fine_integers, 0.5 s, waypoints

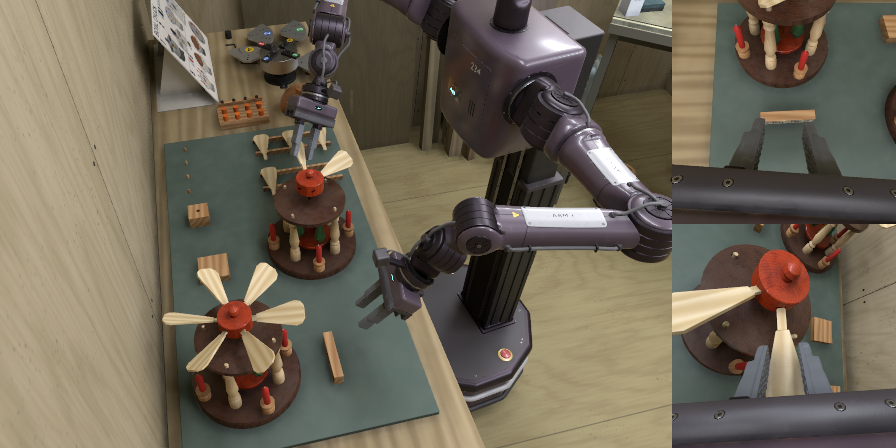R 507 -58 236, 45 53 -72, 84 1 54, 29. L 529 380 196, 59 -16 -79, -26 -96 0, 37. Base. Camera 810 979 1127, -24 -65 -72, -94 35 0
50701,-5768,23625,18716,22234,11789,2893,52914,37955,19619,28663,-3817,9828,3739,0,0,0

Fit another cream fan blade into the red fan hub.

50743,-5138,23561,18717,22231,11793,36,52904,37868,19656,28669,-3823,9825,3739,-51,6,-2
